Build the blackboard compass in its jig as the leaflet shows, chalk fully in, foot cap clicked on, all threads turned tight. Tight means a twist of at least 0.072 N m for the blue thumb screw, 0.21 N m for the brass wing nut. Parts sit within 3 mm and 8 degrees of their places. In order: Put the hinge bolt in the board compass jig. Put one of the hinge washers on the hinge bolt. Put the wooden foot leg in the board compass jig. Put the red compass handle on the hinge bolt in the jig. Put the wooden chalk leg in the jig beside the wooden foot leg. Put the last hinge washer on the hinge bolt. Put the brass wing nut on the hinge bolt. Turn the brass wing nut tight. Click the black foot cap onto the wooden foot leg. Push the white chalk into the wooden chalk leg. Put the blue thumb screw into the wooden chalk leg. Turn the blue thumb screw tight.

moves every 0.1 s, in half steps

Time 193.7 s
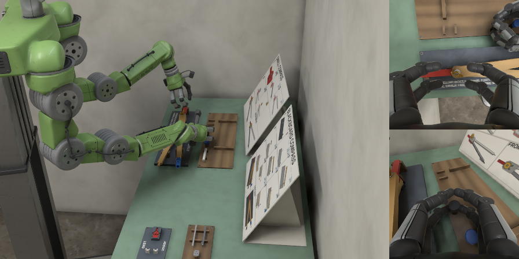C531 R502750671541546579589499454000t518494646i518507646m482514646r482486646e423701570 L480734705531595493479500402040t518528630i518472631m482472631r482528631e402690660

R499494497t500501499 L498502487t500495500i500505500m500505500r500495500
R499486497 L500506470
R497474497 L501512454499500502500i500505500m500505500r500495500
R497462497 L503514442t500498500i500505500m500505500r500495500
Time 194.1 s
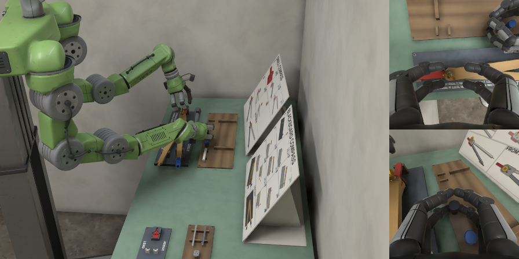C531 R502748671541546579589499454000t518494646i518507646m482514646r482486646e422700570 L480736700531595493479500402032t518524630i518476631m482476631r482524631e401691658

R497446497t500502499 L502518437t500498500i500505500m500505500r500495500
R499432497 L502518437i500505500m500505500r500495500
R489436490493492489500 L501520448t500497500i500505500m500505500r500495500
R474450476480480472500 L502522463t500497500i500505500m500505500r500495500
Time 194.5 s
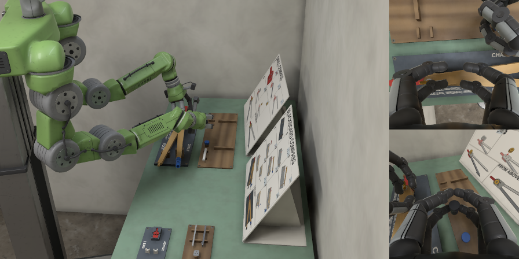C531 R501735670541547578590493457000t518494646i518507646m482514646r482486646e420696568 L481741687530595493479500402023t518521630i518482631m482482631r482518631e397693652

R460472463467468459500 L500522481t500496500i500505500m500505500r500495500
R454488457460460450500 L499518491t500496500i500505500m500505500r500495500
R450500453459456448500 L498516495t500496500i500505500m500505500r500495500
R450506453459454448500 L497516497t500496500i500505500m500505500r500495500
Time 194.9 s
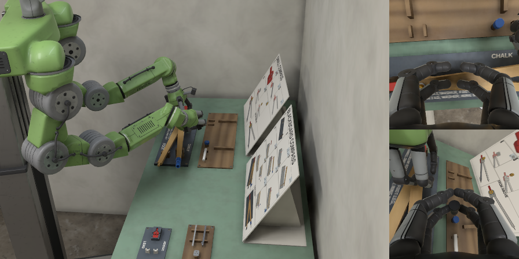C531 R491733661537555575588454489000t518494646i518507646m482514646r482486646e413696561 L481745686530595493479499402012t518516630i518488631m482488631r482512631e396694651

R451506452460452450500 L498512499t500496500i500505500m500505500r500495500
R452506450460450450500 Lt500496500i500505500m500505500r500495500
R452508448462448451500 Lt500496500i500505500m500505500r500495500
R452508448462448451500 Lt500495500i500505500m500504500r500496500
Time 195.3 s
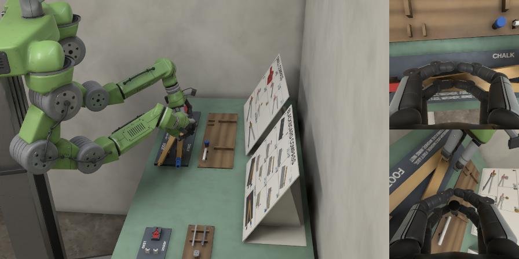C531 R482734651532563571563430533000t518494646i518507646m482514646r482486646e406697554 L481746686530595493479499402002t518511631i518494631m482493630r482507630e396695651

R453510446464446452500 Lt500495500i500503500
R456508445465444454500 Lt500495500m500503500r500497500
R456510443464442456500 Lt500495500
R457510441464442456500 Lt500499499i500503498m500502499r500497499
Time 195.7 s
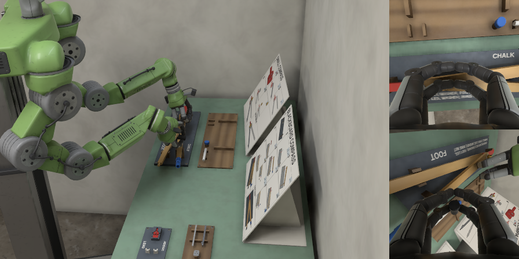C531 R472736639527570566519429568000t518494646i518507646m482514646r482486646e399698547 L481746686530595493479500402000t518507631i518494632m482494631r482507631e396695651

R459508441466440457500 Lt500498498i500505497m500504498r500496498
R461506440468438457500
R461506440469438460500 Lr500496498
R463506441469436460500
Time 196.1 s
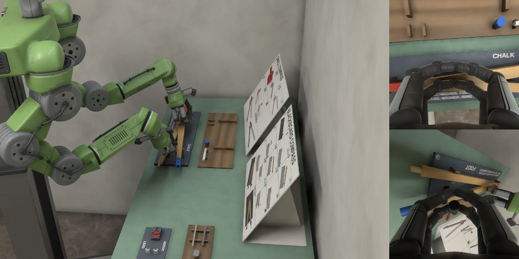C531 R465738627523577560469447579000t518494646i518507646m482514646r482486646e392698541 L481746686530595493479500402000t518507631i518495631m482494630r482506630e396695651

R465506442471434462500
R465504442472434463500 Li500504498
R468504440472432463500
R470502441474432466500
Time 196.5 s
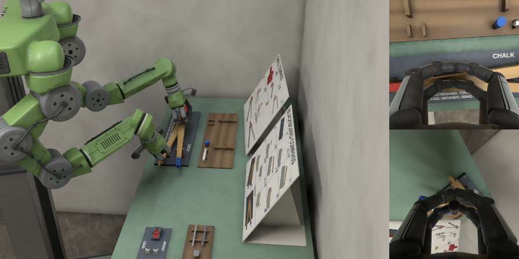C531 R458738615517583554424476561000t518494646i518507646m482514646r482486646e386697537 L481746686530595493479500402000t518507631i518495631m482494630r482506630e396695651

R470506445475432468500 Lt500498499m500503499r500497499
R471512448478436471500 Lt500499499i500503498
R478530461482448477500
R487552476488466485500
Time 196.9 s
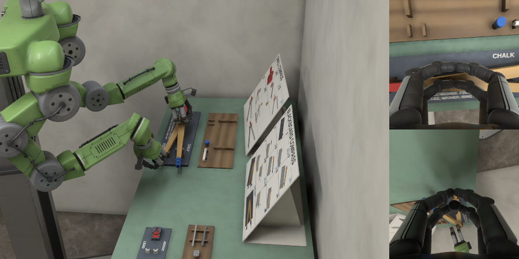C531 R453743605513587548404499528000t518494646i518507646m482514646r482486646e381698535 L481746686530595493479500402000t518508631i518495631m482494630r482506630e396695651

R495564490494482494500
R498560495
R498542499 Lr500498499
R498520499 Lm500502499
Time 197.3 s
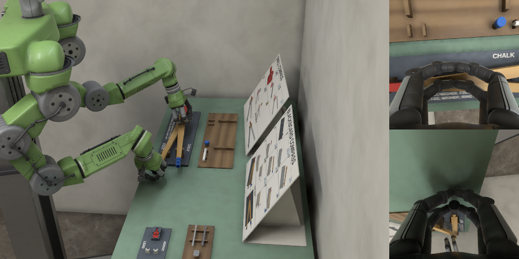C531 R453753605511588547403500523000t518494646i518507646m482514646r482486646e380701535 L481746686530595493479500402000t518508631i518495631m482494630r482506630e396695651

hold
hold
Lm500502499r500498499
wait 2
R499500502
Li500502498
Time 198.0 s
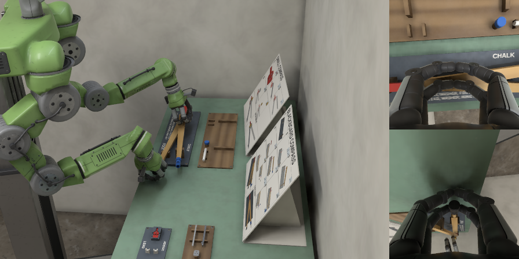C531 R453754605512587547403501523000t518494646i518507646m482514646r482486646e380702535 L481746686530595493479500402000t518508631i518495631m482494630r482506630e396695651

Lt500499499r500499499
Lm500501499
hold
Re502488501 Le500488500
R502496507496500501500
R504494514493498502500 L498502499
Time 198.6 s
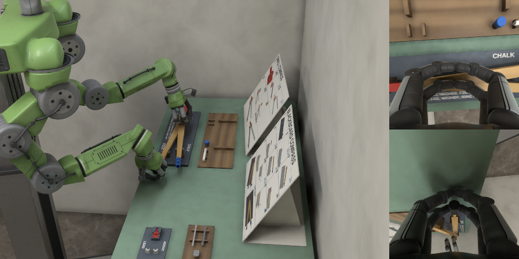C531 R453753605512588546403501523000t518494646i518507646m482514646r482486646e381700535 L481746686530595493479499402000t518508630i518495630m482493629r482507629e396693651

R503498516493498502500e522514510 Le498500499
R504496514
R502498513
R502498513
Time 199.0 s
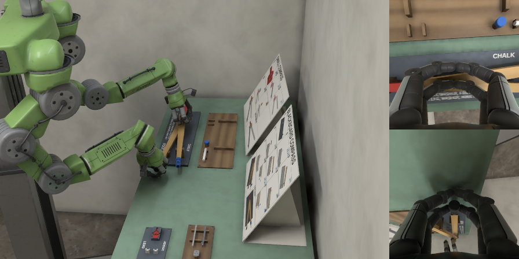C531 R454753609510589543403500522000t518494646i518507646m482514646r482486646e385702536 L481746686530595493479500402000t518508630i518495630m482493629r482507629e396693651

R502500513
R502498513 Lm500502500
R501498509
hold
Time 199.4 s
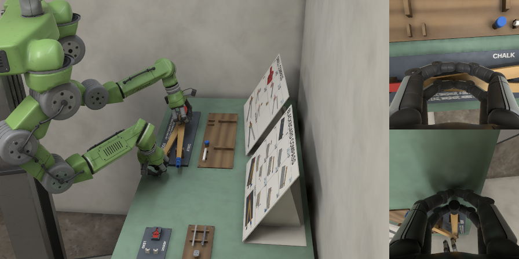C531 R454753611510589543402501522000t518494646i518507646m482514646r482486646e386702537 L481746686530595493479500402000t518508630i518495630m482494629r482507629e396693651

R500500500
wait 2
Rt500498500i500502500m500498499r500502499
Rt500490501i500510501m500504500r500496500
Rt500484501i500515501m500508500r500492500
Ri500514501m500509501r500491501
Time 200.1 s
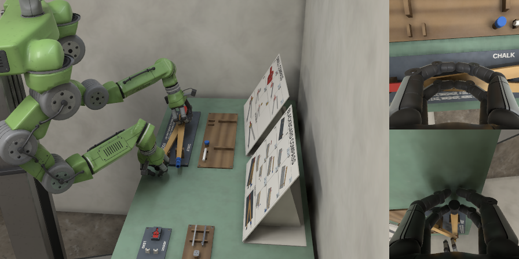C531 R454753611510589544402501522013t518485647i518514646m482517646r482483646e387702537 L481746686530595493479500402000t518508630i518495630m482494629r482507629e396693651

Rm500506500
Rm500503500r500497500
hold
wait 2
R499498497498500499500
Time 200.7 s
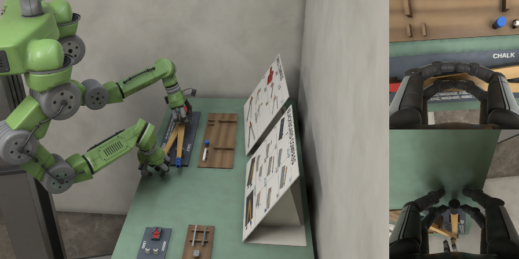C531 R454753611510589544402501522030t518477647i518523647m482523647r482477646e387702537 L481746686530595493479500402000t518508630i518495630m482494629r482507629e396693651

R497496490490500503500
R495494484481500506500 Lr500498500
R493494478475500506500
R493494477470502507500
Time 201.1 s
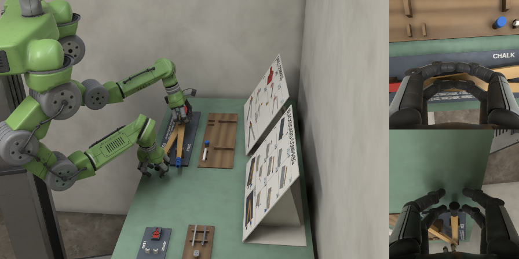C531 R454752608508594533403500522030t518477647i518523647m482523647r482477646e389701539 L481746686530595493479500402000t518508630i518495630m482494629r482507629e396693651

R493492477470502507500
R494492479475500506500
R496494486484500505500
hold
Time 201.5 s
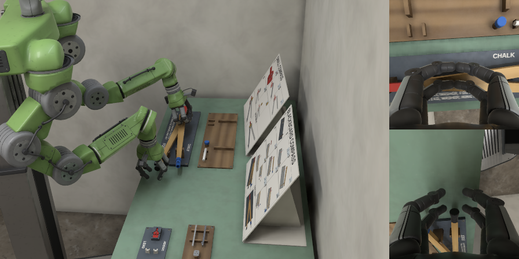C531 R453751603504598517403500523030t518477647i518523647m482523647r482477646e393698542 L481746686530595493479500402000t518508630i518495630m482494629r482507629e396693651

hold
hold
Rt500503500i500496500m500497500r500502500
Rt500505500i500494500m500495500r500504500
Rt500505500
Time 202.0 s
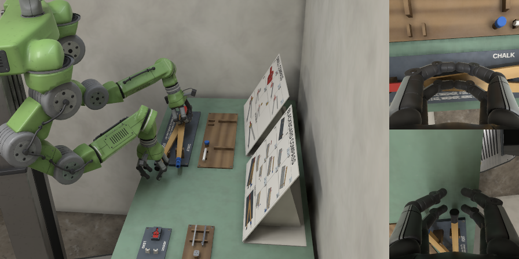C531 R452751603504599516403500523023t518481647i518519647m482520647r482479646e393698542 L481746686530595493479500402000t518508630i518495630m482494629r482507629e396693651

Rt500505500i500494500m500495500r500504500
Rt500505500i500494500m500495500r500504500
Rt500505500i500494500m500495500r500504500
Rt500505500i500494500m500495500r500504500
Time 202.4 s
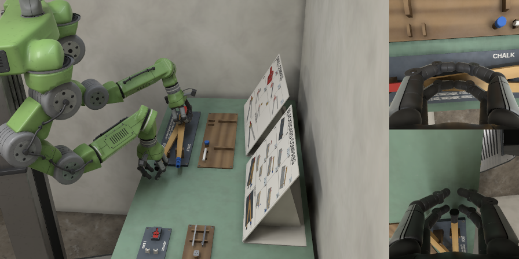C531 R452751603504599516403500523010t518487647i518513647m482515647r482484646e393698542 L481746686530595493479500402000t518508630i518495630m482494629r482507629e396693651

Rt500505500i500494500m500495500r500505500
Rt500505500i500494499m500495500
Rt500505500i500494499m500495500r500505500
Rt500505500m500495500r500505500
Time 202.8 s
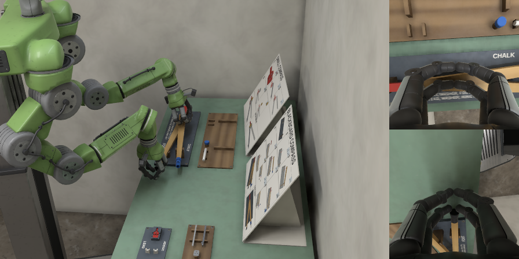C531 R452751603504599516403500523000t518492647i518507647m482509647r482488646e393698542 L481746686530595493479500402000t518508630i518495630m482494629r482507629e396693651

Rt500504500i500497500m500495500r500505500
Rm500495500r500505500
Rr500505500
R500500500t500505498i500494498m500496498r500503499
R501502504i500493497m500495497r500505498
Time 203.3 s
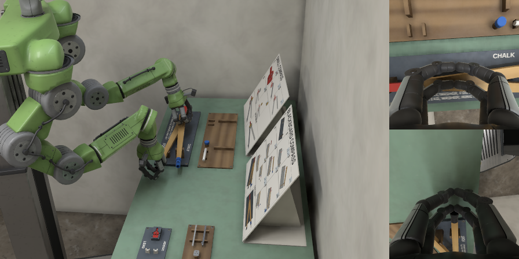C531 R452751603504599516403500523000t518494648i518507648m482506647r482492647e393698542 L481746686530595493479500402000t518508630i518495630m482494629r482507629e396693651

R501502509501500498500r500504498
R501502509t500505498i500493497m500495498r500505498
R502502507i500492497
R502500507r500505498
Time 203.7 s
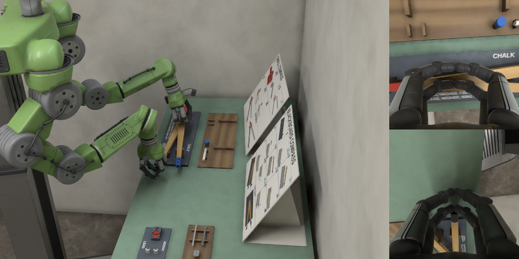C531 R453752605504599516403500523000t518494647i518506647m482505647r482493647e394698543 L481746686530595493479500402000t518508630i518495630m482494629r482507629e396693651

R501500509i500493497r500504498
R501500511t500504498i500494497 Lr500498499
R502500513
Rm500495498
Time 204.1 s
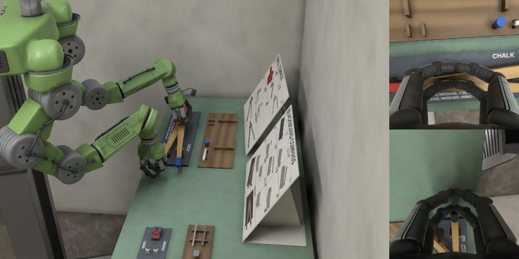C531 R453752605504599516403500523000t518494647i518506647m482505646r482493646e395698543 L481746685530595493479500402000t518508630i518495630m482494630r482506630e396693651

hold
hold
R499498504m500496498
R497498497
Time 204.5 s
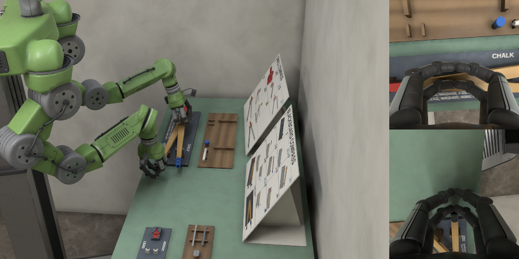C531 R453751605504599516403500523000t518494647i518506647m482505646r482493646e395698543 L481746685530595493479500402000t518508630i518495630m482494629r482507629e396693651

R498500495t500503497i500495497r500504498
hold
Rt500503498
Ri500495498
hold
Lr500498500
Rt500501499i500498499m500498499r500502499 Lm500501500
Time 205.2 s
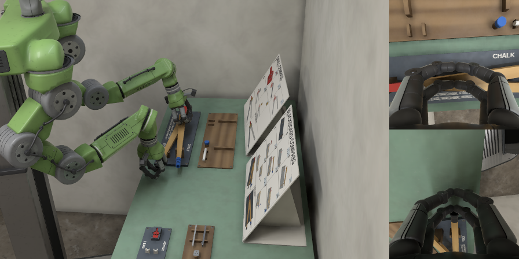C531 R453752605504599516403500523000t518494646i518506646m482505646r482492646e394698543 L481746686530595493479499402000t518508630i518495630m482494629r482507629e396693651

Rt500493500i500506500m500506500r500495500
Rt500485500i500515500m500515500r500487500
Rt500483500i500518500m500517500r500485500
Rt500488500i500514501r500488501
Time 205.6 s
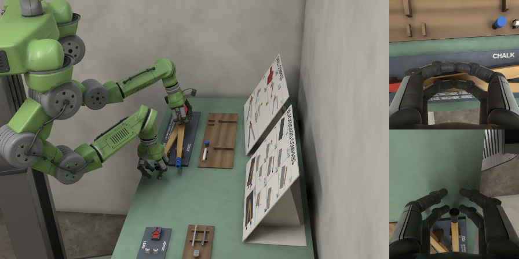C531 R453752605504599516403500523025t518479646i518520646m482518646r482481646e394698543 L481746686530595493479499402000t518508630i518495630m482494629r482507629e396693651

Rt500495500i500507501
Ri500502500 Lr500499500
Rt500501500
Ri500499500r500501500 Lm500500499
hold
Rt500501500i500499500m500499500
Rt500501500i500499500 Lm500501500r500499500
